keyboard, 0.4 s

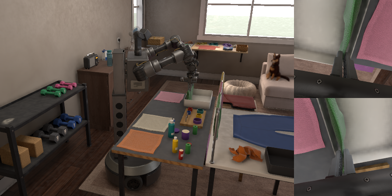R 391 768 2178, 0 100 0, 95 0 -30, 6. L 440 768 2331, 1 100 0, -95 0 30, 5. Base. Camera 906, 0 36 93, 100 -1 0

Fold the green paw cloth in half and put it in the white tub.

R> f1 s1 L> f2 x3
